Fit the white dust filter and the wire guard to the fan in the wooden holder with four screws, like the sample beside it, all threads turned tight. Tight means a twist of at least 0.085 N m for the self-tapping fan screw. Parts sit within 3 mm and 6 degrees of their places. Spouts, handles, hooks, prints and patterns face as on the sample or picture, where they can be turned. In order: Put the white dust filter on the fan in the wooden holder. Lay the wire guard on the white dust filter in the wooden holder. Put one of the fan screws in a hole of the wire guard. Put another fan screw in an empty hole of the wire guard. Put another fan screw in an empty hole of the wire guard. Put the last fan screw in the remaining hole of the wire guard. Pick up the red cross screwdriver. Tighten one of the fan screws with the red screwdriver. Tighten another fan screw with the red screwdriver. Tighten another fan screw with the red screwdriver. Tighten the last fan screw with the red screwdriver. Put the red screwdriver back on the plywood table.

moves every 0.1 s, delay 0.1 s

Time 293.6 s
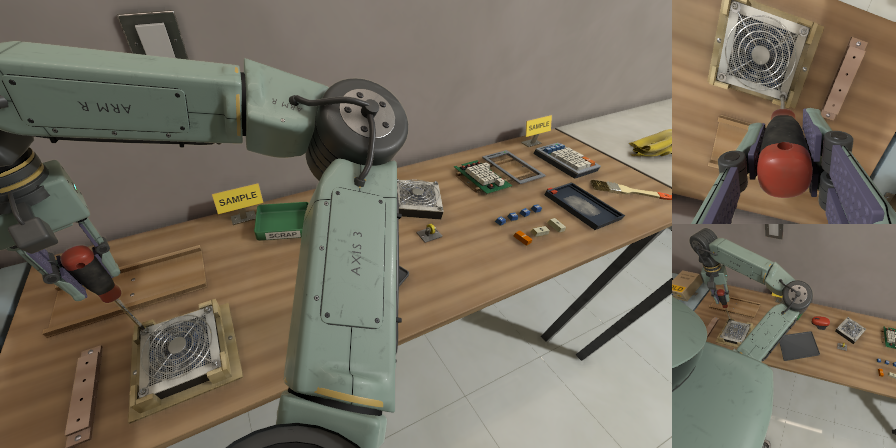C543 R415578311500600499412500452031e502535326 E480544

R498502502500560500500e499497498
R498502502501560500500e499503501
R498502503501559500500e499502501
R499502504500560500500e501501501
R500502503501559500500e502500500
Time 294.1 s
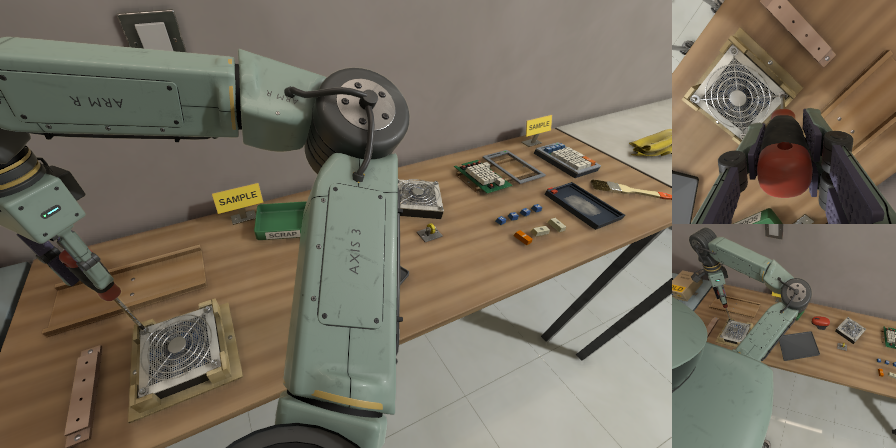C543 R414578311500600499419501559031e502534325 E480544

R501502503501560500500e502499499
R501502503501559500500e502501500
R502502503501560500500e502500500
R502502502501559499500e503498499
R502502502500560499500e502501500
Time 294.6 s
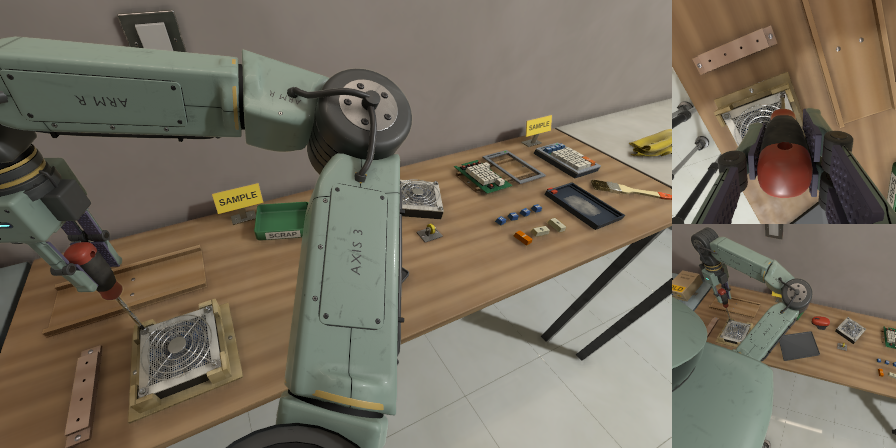C543 R415578313500600499518501598031e503534325 E480544

R503502501500559499500e501503501
R503502501500559499500e503498499
R503502500500560499500e502499499
R502502499501560499500e502496498
R502502499500558499500e501498499
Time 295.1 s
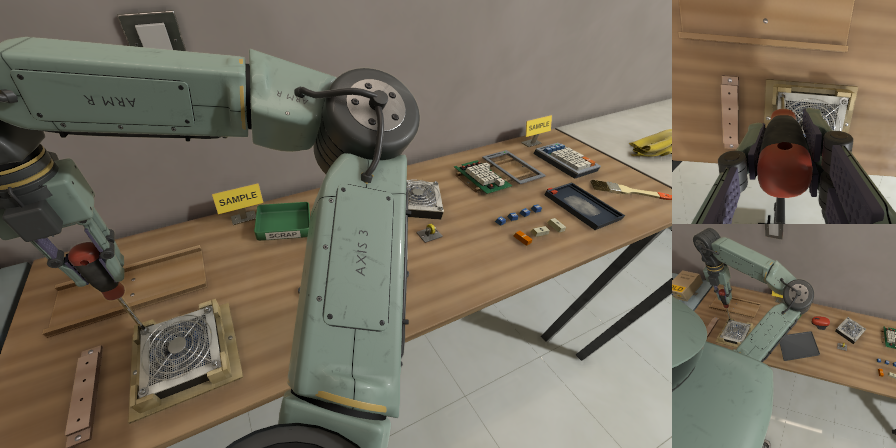C543 R416578313499600499597501526031e504533325 E480544

R502502499500554499500e499504502
R501502499500544499500e499503501
R501498500500523499500
R500494501500499500500
R500494501500473500500
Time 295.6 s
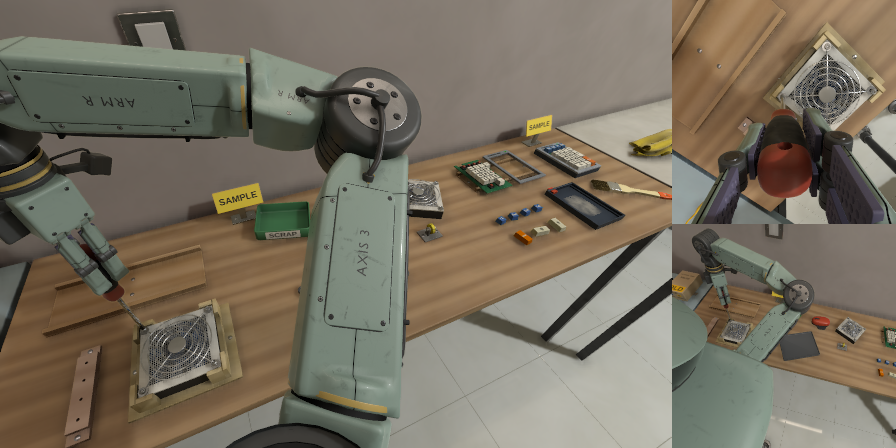C543 R417577312500600500590500456031e505534325 E480544

R499497501500452500500e493515508
R498500502500443500500
R498500502500442500500e491517508
R498500501500441500500e494508504
R497500500501440500500e497500501
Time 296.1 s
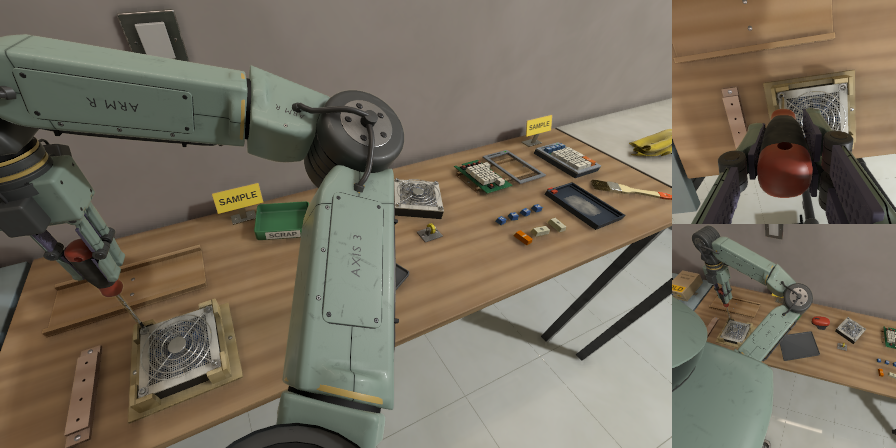C543 R416576313500600499589500546031e501542328 E480544

R497500500501440501500e497502501
R498500499500442500500e499500500
R498500499499441500500e497502501
R498499498500440500500e498499500
R499500498500441500500e500495498
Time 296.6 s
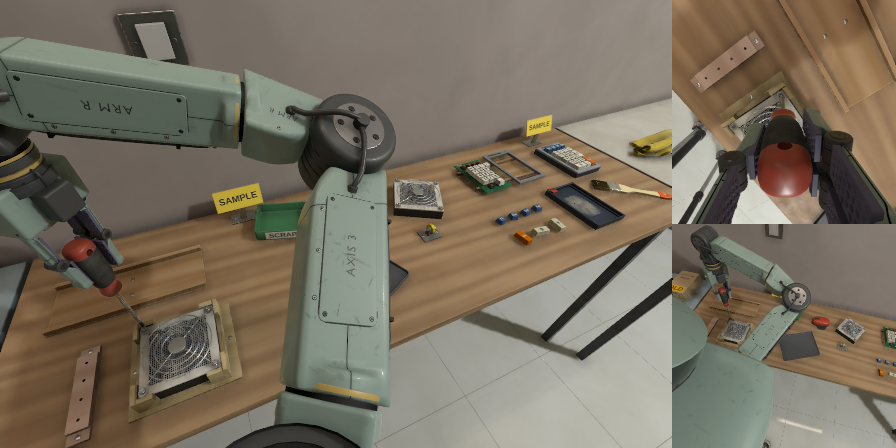C543 R414576313500600499497501600031e499542329 E480544

R499499497500440500500e499500500
R500499498500440501500e500500500
R500500498500441500500e500502501
R501500498500441500500e500500500
R501500497500440500500e501500500
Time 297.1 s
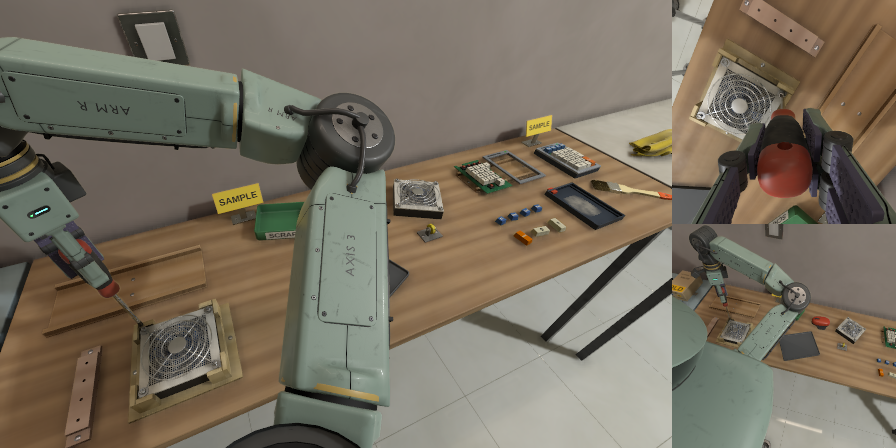C543 R414576311500600500408500540031e499542329 E480544

R502500498500441500500e501500500
R502500499500440500500e502498499
R502500499500441500500e502498499
R502499499500442500500e501502501
R502499500500446500500e503498499
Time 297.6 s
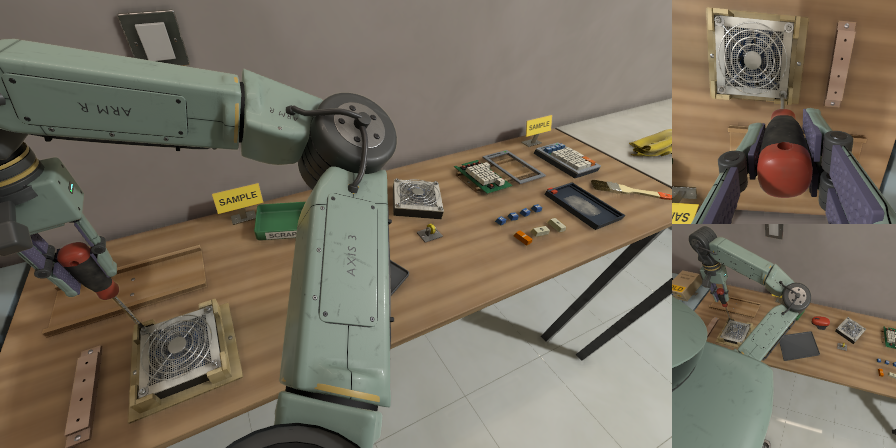C543 R415576310500600500424500435031e500542329 E480544

R502500501500452500500e502500500
R501500501500472500500
R500500500500490500500
hold
hold
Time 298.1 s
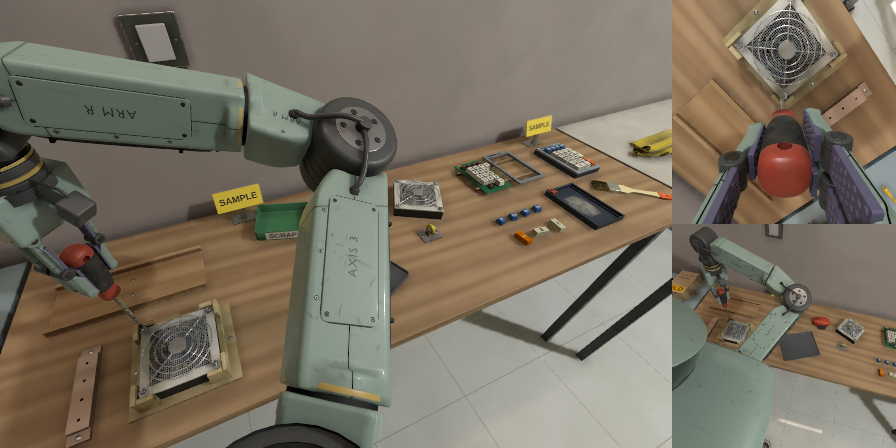C543 R416577311500600500471500404031e500543329 E480544

R500504500500505500500
R500507500500513500500
R499505499500531500500
R499502499500549500500e507478490
R498502500500557500500
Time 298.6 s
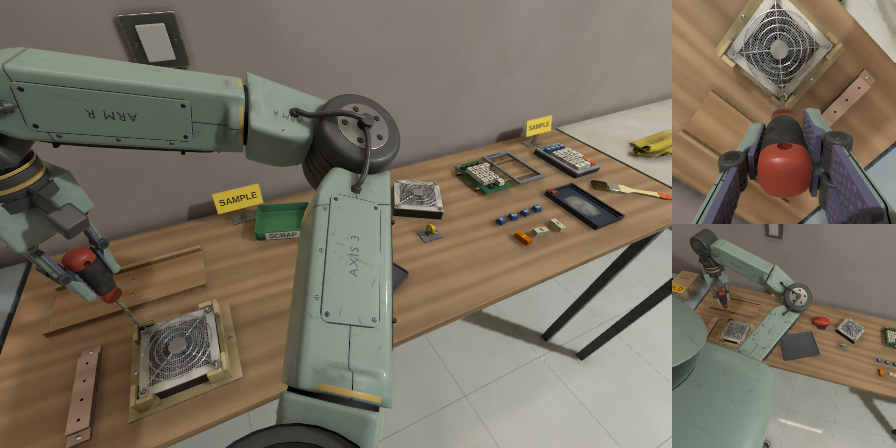C543 R415578310500600500440500420031e502538327 E480544

R498502501500558500500e502488494
R498502502500560500500e498502501
R498502502500559500500e499499500
R498502502500559500500e500499500
R499502502500558500500e500503501
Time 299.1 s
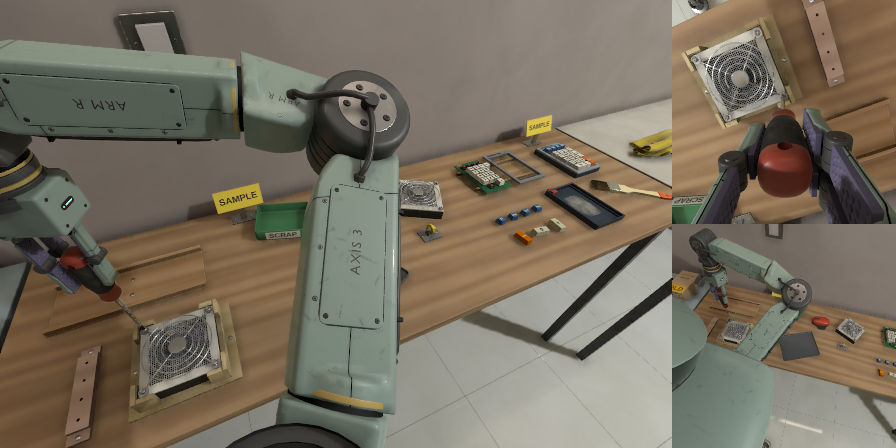C543 R414578311500600500402500518031e502534325 E480544

R500502503500560500500e501499499
R500502503500559500500e501500500
R501502503500559500500e501502501
R501502503501559499500e501501500
R501502502501559499500e501503501
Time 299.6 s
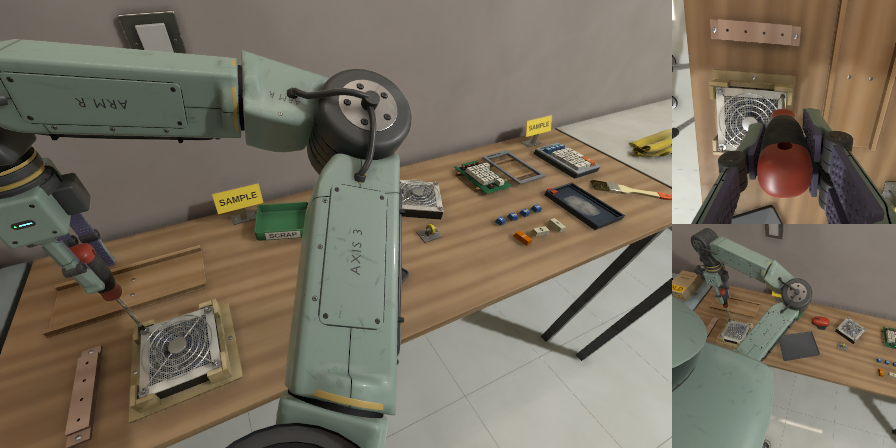C543 R414578312500600499473501596031e503534325 E480544

R502502502501560499500e502500500
R503502502500559500500e503498499
R503502501500560500500e504499499
R502502500500559499500e502497498
R502502500500558499500e501499499
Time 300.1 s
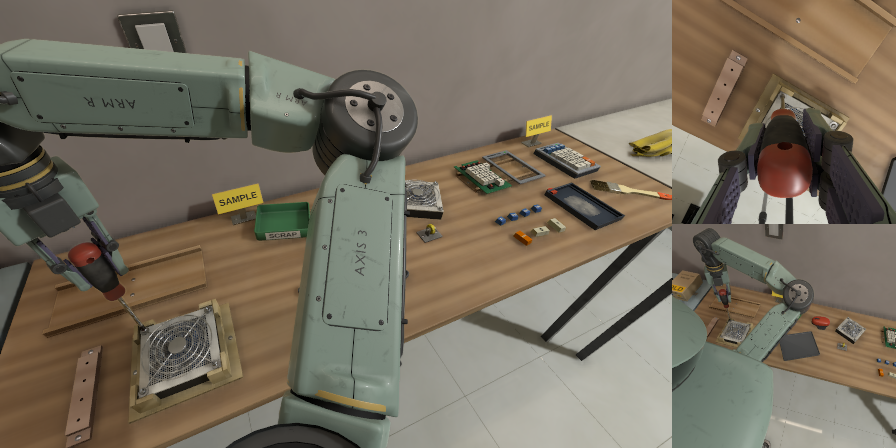C543 R415578313499600499576501565031e504534325 E480544

R502502499500559499500e501500500
R502502499500559499500e501501500
R502502499500554499500e500504502
R502501499500544499500
R501498499500524499500e500495498
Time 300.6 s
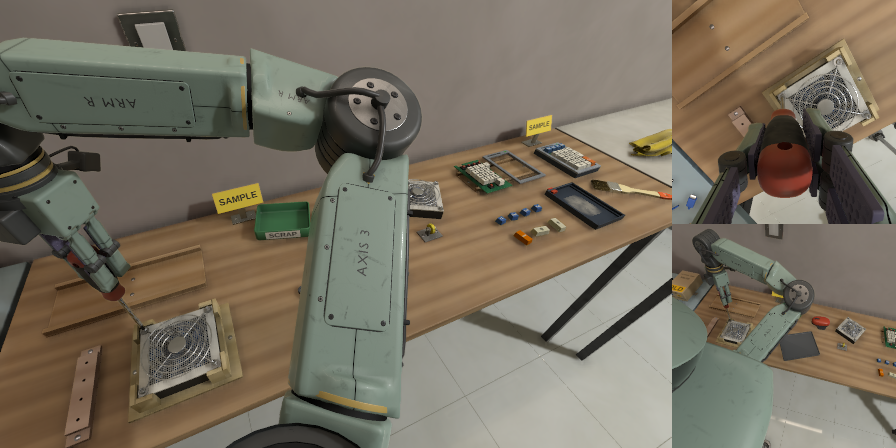C543 R416578312499600500594501467031e505533324 E480544

R500494500500500499500
R500494501500472499500
R499497502500451500500
R498500502500443501500e493519509
R498500501500441500500
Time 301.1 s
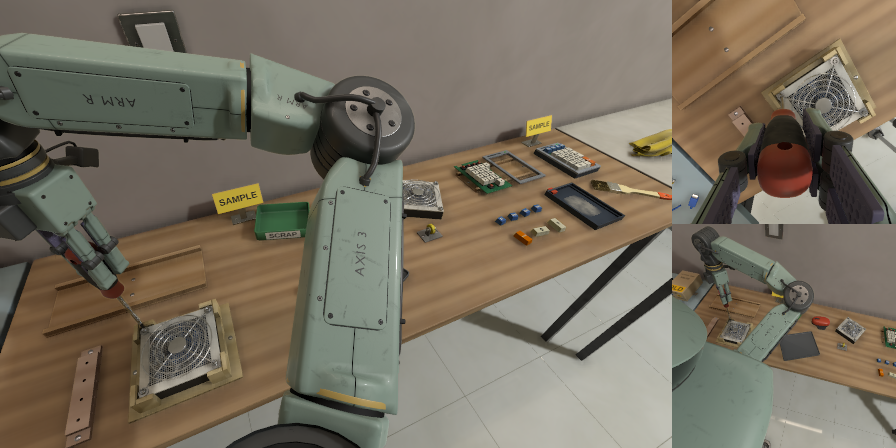C543 R416577313500600500600500504031e502539327 E480544

R498500500500441500500e495508504
R497500500500441500500e497502501
R498499500500441501500e498500500
R498500500500441501500e499500500
R498500499500442500500e497502501
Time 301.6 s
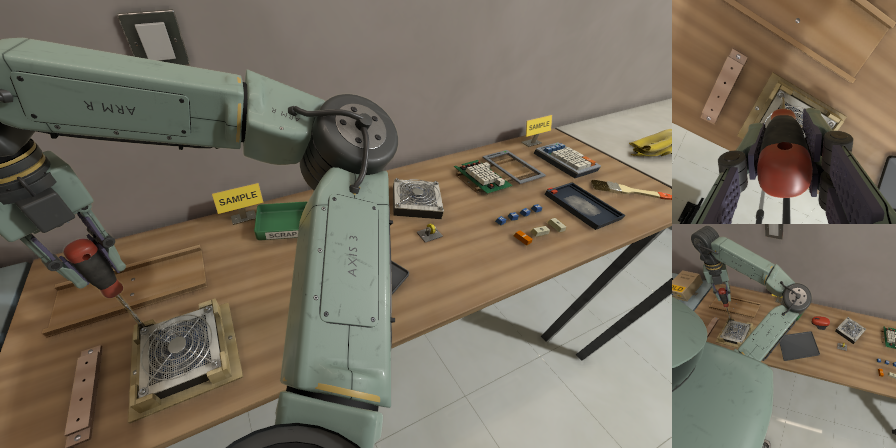C543 R415576313500600500540500592031e500542329 E480544

R498500498500441500500e497499500
R498499498500440500500e499497499
R499499498500441500500e499499500
R500500498500440501500e500500500
R500500497500442501500e500502501
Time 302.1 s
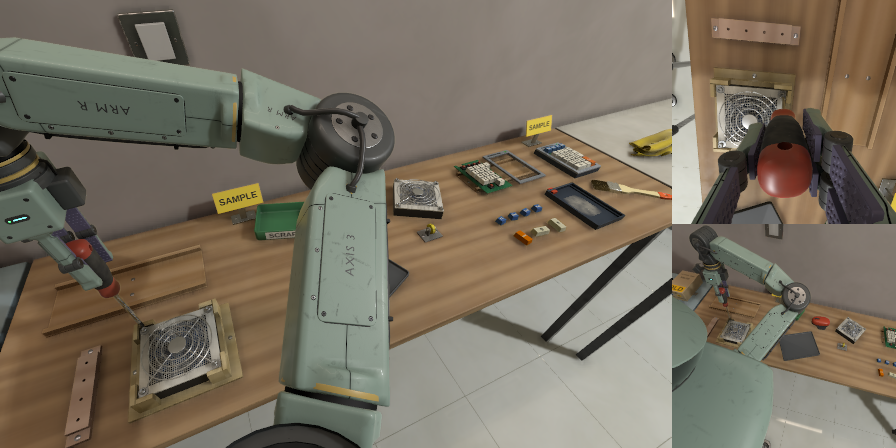C543 R414576312500600500435500576031e499542329 E480544

R501500497500440500500e500500500
R501500498500441500500e499501500
R501500498500441500500e500501500
R502500499500440500500e503496498
R502499499500442500500e502500500
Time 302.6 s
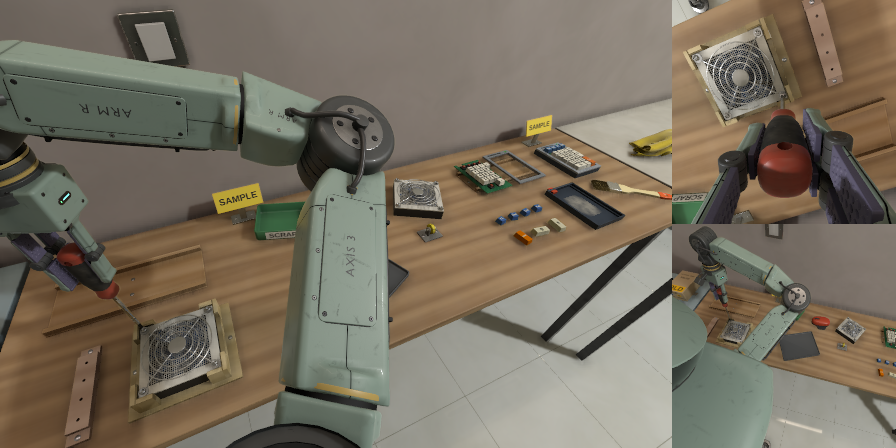C543 R415576310500600499404500473031e500541328 E480544

R503499499500442500500e502502501
R502500500500444500500e502502501
R502500501500452500500e503498499
R501500501500471500500
R500499500
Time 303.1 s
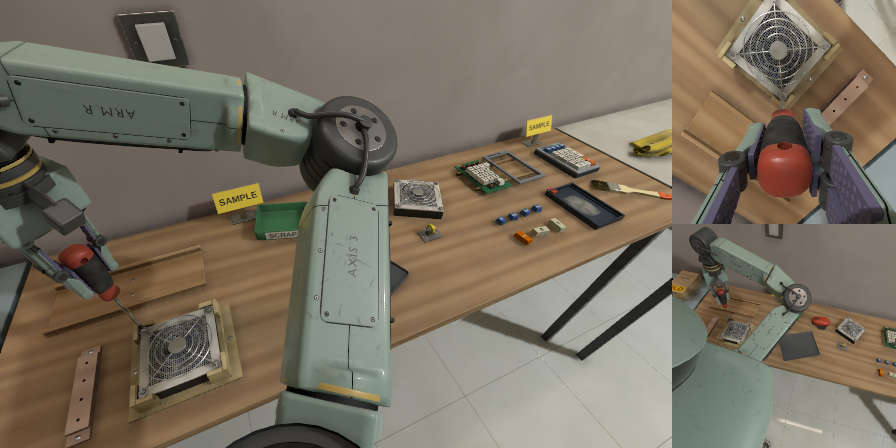C543 R416577311500600500467500405031e500542329 E480544

hold
hold
R500504500500505500500
R500508500500511500500e505496498
R499506500500525500500
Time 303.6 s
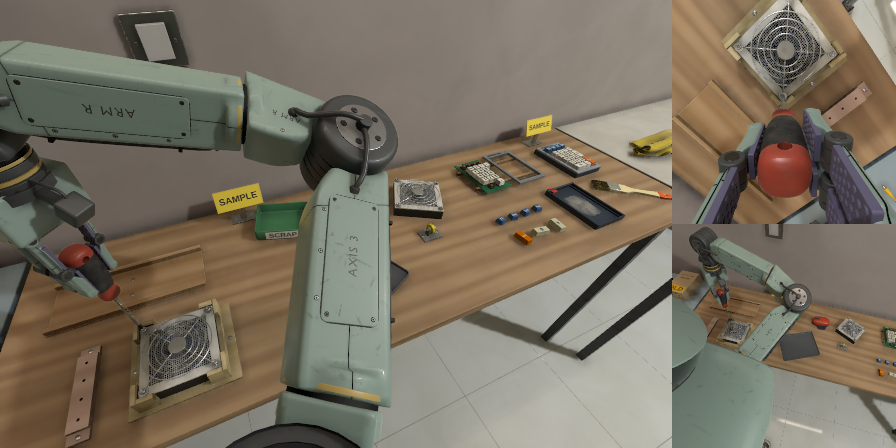C543 R416578310500600500466500406031e501541328 E480544

R499502500500538500500
R498502500500547500500
R498502501500552500500e503486493
R498502501500554500500e500495498
R498502502500555500500e499501501
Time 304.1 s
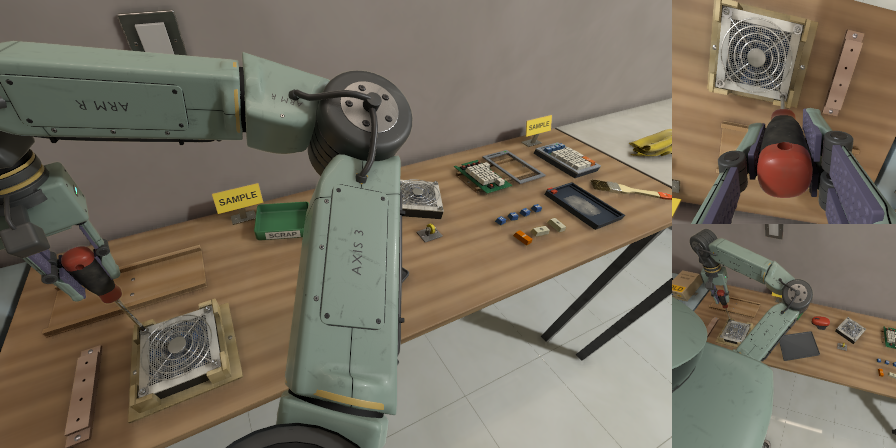C543 R415578311500600499409500459031e502534325 E480544

R498502502500556500500e498503502
R498502502501556500500e500500500
R499502503501555500500e500502501
R500502503501555500500e501499499
R500502503501548500500e501503501
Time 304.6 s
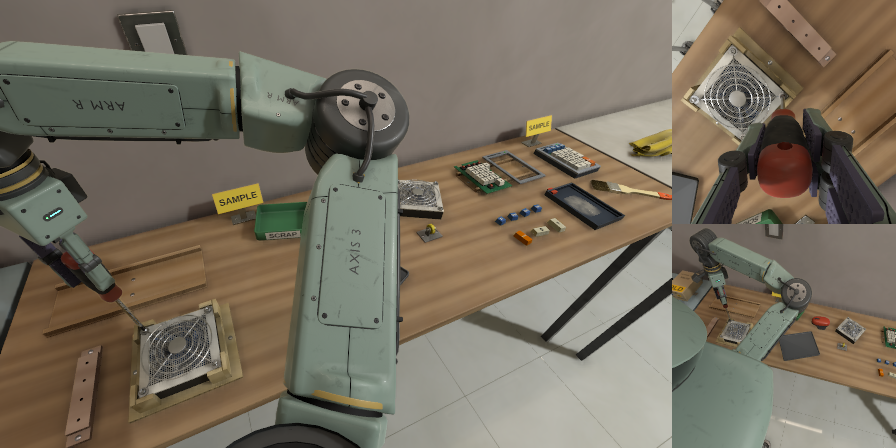C543 R414579312500600499419501559031e502535325 E480544

R500502502501540500500
R500502502501532500500
R501502502501527500500e502500500
R501502502501524500500e499508504
R501502502501525500500
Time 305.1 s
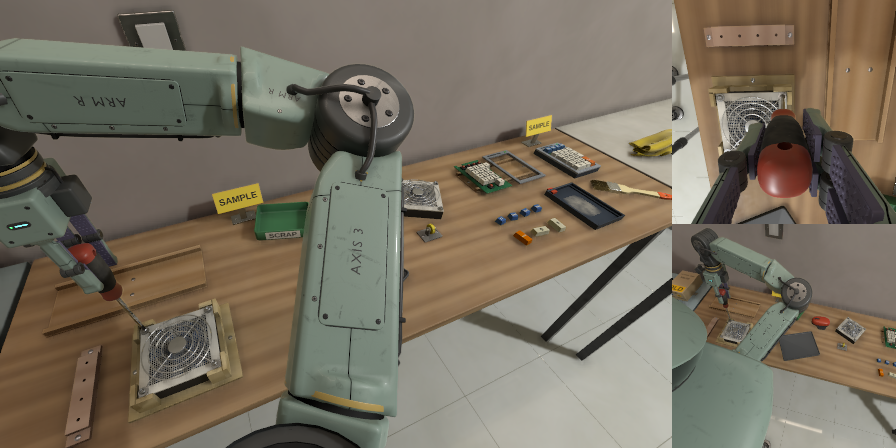C543 R414578312500600499471501596031e502535326 E480544

R501502501501524500500
R501502501501524499500e500499500
R500502501501524499500e498506503
R501502501501524499500
R501502501501524500500e501498499
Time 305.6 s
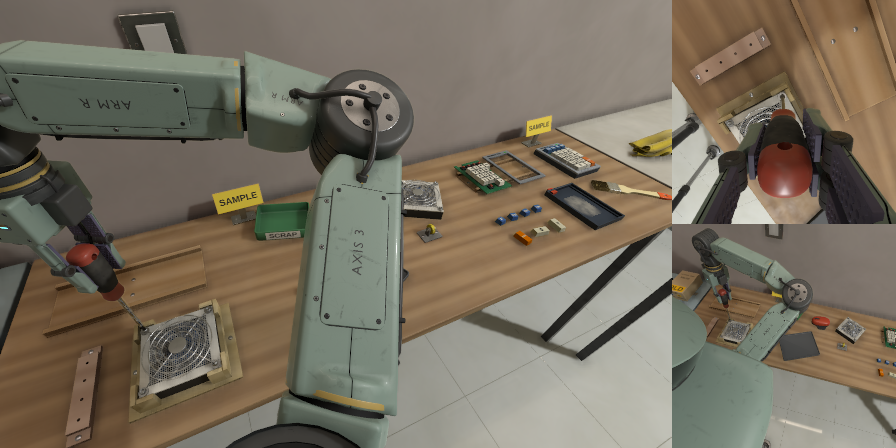C543 R415578313500600499517501599031e503534325 E480544

R501502501501524500500e500506503
R501502501500524499500
R501502501500524499500
R502502500501524499500e502496498
R502502500501524499500e499506503
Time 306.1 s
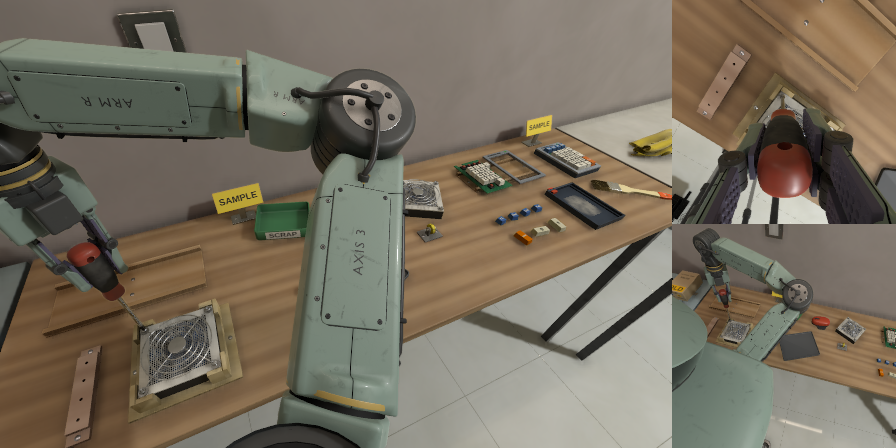C543 R415578313499600499559501581031e504534325 E480544

R501502501500524499500
R501502501500524499500
R501502500501524499500e501496498
R502501500501525499500e499506503
R502501500500524499500
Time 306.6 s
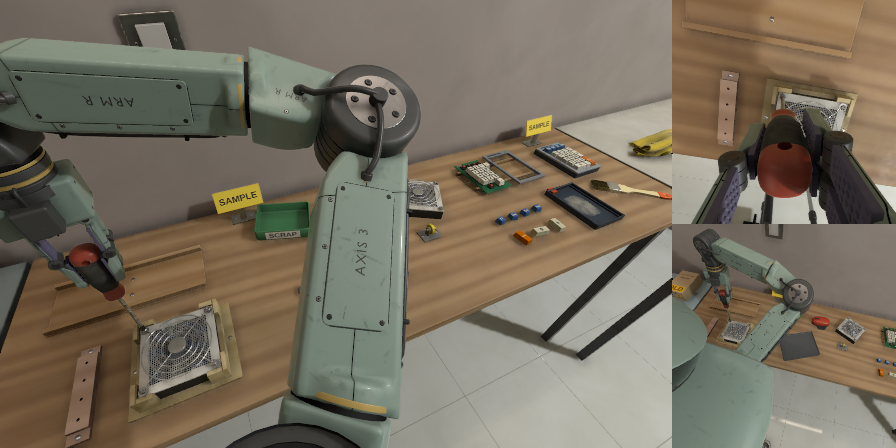C543 R416578313499600500588501547031e504534325 E480544

R502501500500524499500e501497499
R501501499501524499500e499503502
R501501500500523499500e498504502
R501501500500524499500
R500500500500496500500
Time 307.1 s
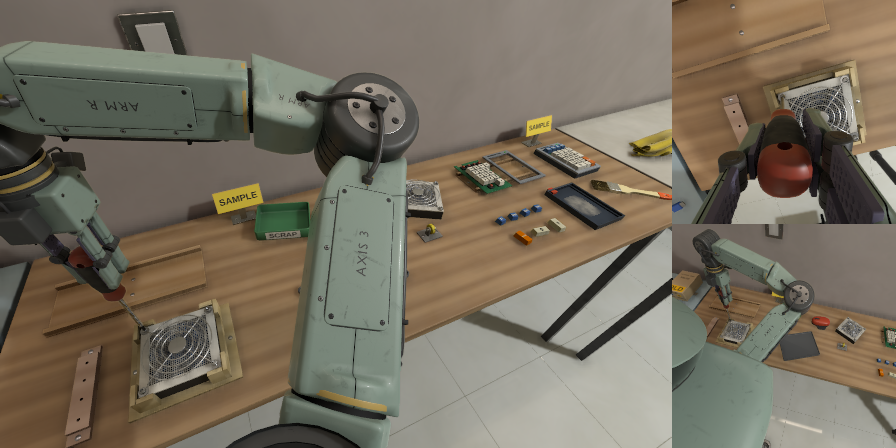C543 R416578313499600499600501504031e505534325 E480544

hold
hold
hold
hold
R501501500501504499500
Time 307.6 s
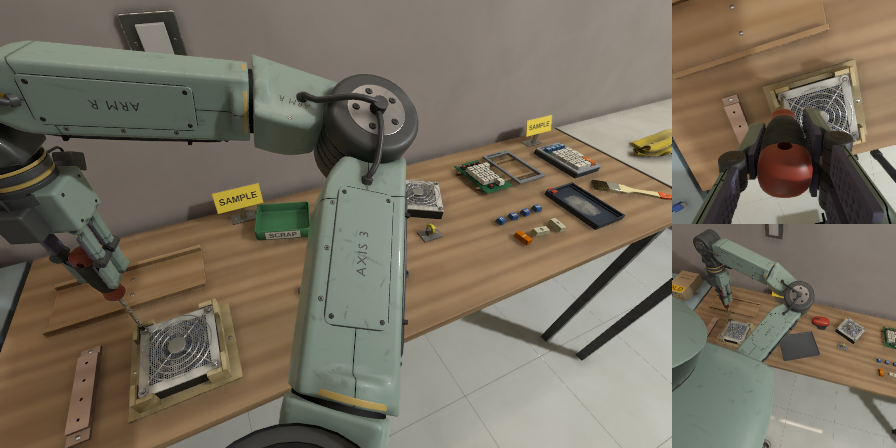C543 R416578313499600500599501512031e504536326 E480544

R501502501501508499500
R502502501500509499500
R501502501500508499500
hold
hold
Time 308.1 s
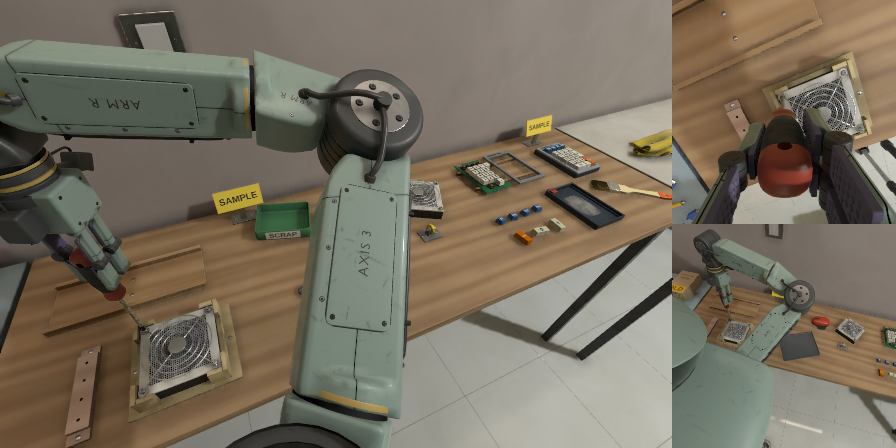C543 R416579313499600499600501499031e505534325 E480544

R501502501501504498500e498501501
R501502501501507499500
R501502501501506499500e498502501
hold
hold
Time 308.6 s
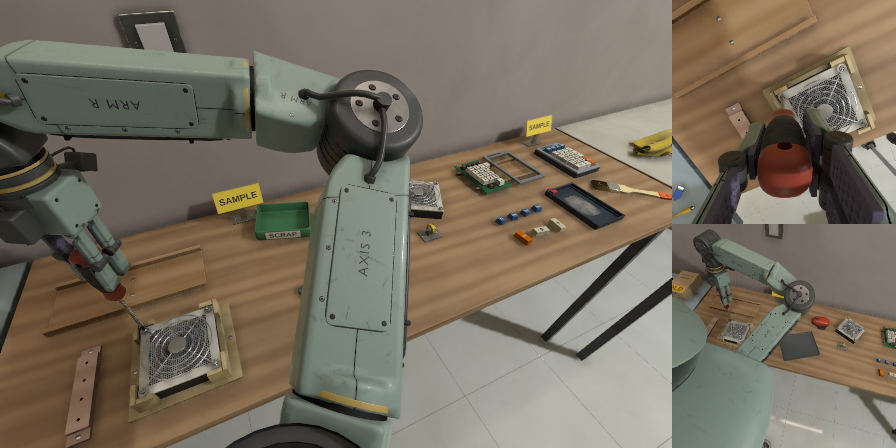C543 R416578313499600500600501493031e505535325 E480544

hold
R501502501501497499500
R501501501501494499500
R501492501501495498500
R501483500501495498500
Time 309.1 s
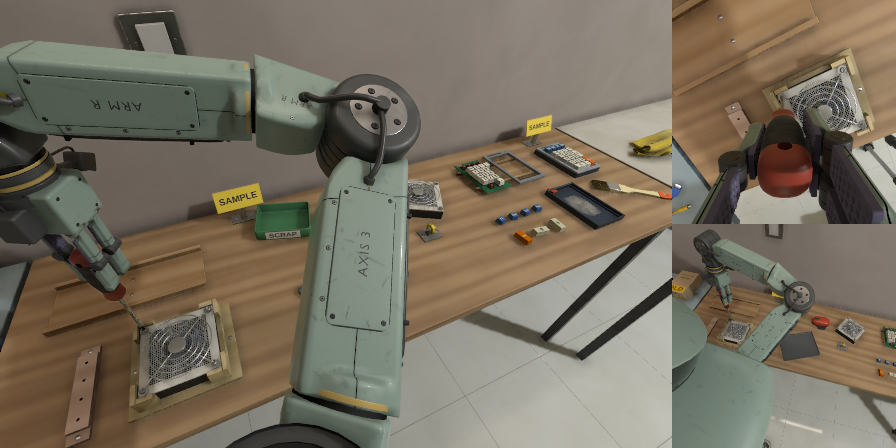C543 R416578313499600500600501498031e504535325 E480544

R503482498501487499500
R506488496500475500500
R510493495499463500500
R512497495500455500500
R512499494500452500500e507510503
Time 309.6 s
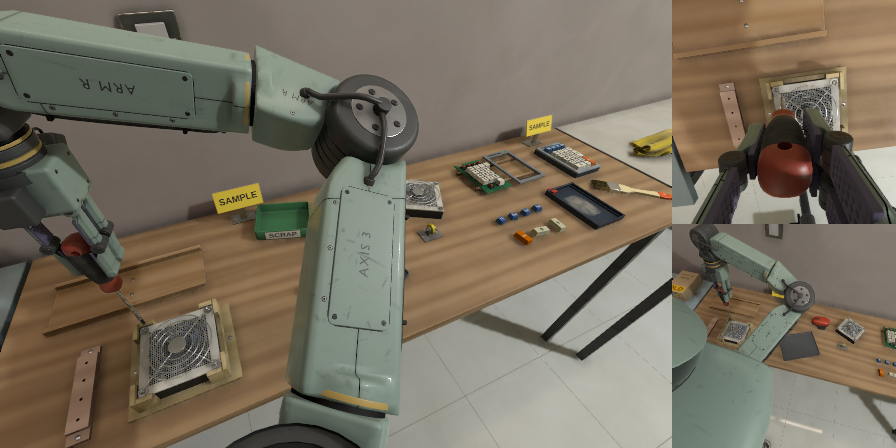C543 R420571311500600500591500542031e505539327 E480544

R513499493500451499500e511500498
R513499493500451499500e512498497
R513499494499451500500e512499497
R513499494499450500500e513500497
R513499494500451500500e511501498
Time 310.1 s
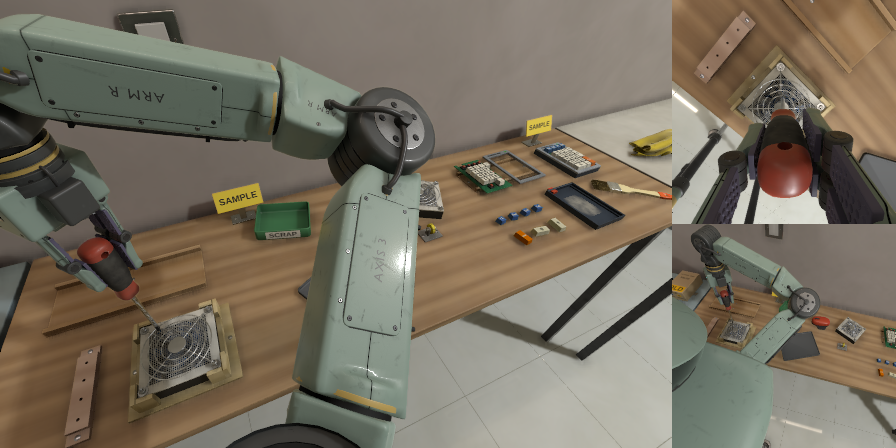C543 R427571308500600500521500598031e511539326 E480544

R513499494500451499500e511499497
R513499493500450499500e512496495
R513499493500451500500e513497495
R512498494500452500500e512501497
R513499494499450499500e511502497
